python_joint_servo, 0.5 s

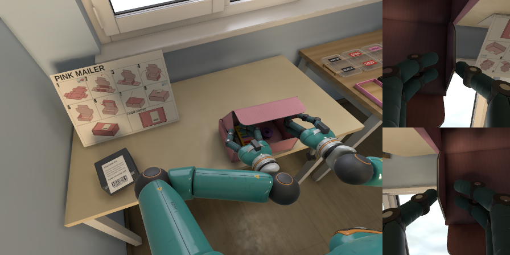R joints 53 42 -49 136 -23 -89 -20, 527 -117 146, 96 1 -27, -1 100 3, 20, tips 0 -19 145, 12 18 146, -12 18 147. L joints 80 41 -77 132 -15 -114 5, 512 86 148, 96 12 -27, -13 99 -5, 20, tips 0 19 145, 12 -18 146, -12 -18 146. Torso joints 381. Base. Camera 156 255 657, 62 -4 -78, -16 -98 -8
right.servo_j([0.928, 0.742, -0.854, 2.371, -0.401, -1.553, -0.350])
right.gripper.move(0.020)
right.move_thumb(0.000, -0.019, 0.145)
right.move_index(0.012, 0.018, 0.146)
right.move_middle(-0.012, 0.018, 0.147)
left.servo_j([1.405, 0.720, -1.342, 2.308, -0.268, -1.985, 0.092])
left.gripper.move(0.020)
left.move_thumb(0.000, 0.019, 0.145)
left.move_index(0.012, -0.018, 0.146)
left.move_middle(-0.012, -0.018, 0.146)
torso.move(0.381)
base.move(0.000, 0.000, 0.000)

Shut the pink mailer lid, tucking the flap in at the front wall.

right.servo_j([0.909, 0.776, -0.834, 2.385, -0.386, -1.532, -0.341])
right.gripper.move(0.101)
right.move_thumb(0.000, -0.062, 0.145)
right.move_index(0.012, 0.061, 0.146)
right.move_middle(-0.012, 0.060, 0.146)
left.servo_j([1.393, 0.754, -1.338, 2.330, -0.270, -1.971, 0.095])
left.gripper.move(0.063)
left.move_thumb(0.000, 0.041, 0.145)
left.move_index(0.012, -0.039, 0.146)
left.move_middle(-0.012, -0.039, 0.146)
